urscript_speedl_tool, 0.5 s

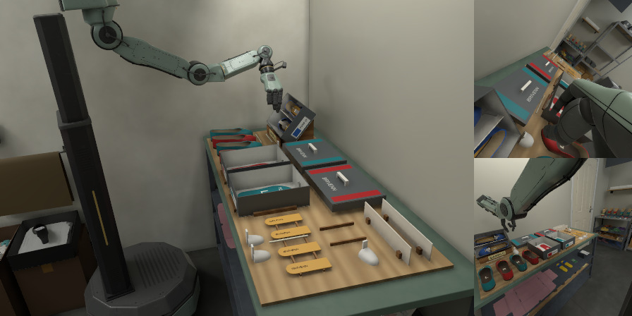R 147 533 1715, -1 100 0, 18 0 -98, 10, tips 20 35 149, 21 77 150, 8 53 90, -14 48 79. Base. Camera 767, -3 41 91, 100 7 0

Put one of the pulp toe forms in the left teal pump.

speedl(in_tool([0.000, 0.000, 0.093, 0.00, 0.00, 0.00]), a=5)
rq_move(231)
set_thumb([0.000, 0.000, 0.000])
set_index([0.000, 0.000, 0.000])
set_middle([0.000, 0.000, 0.000])
set_ring([0.000, 0.000, 0.000])
set_base([0.000, 0.000, 0.000])
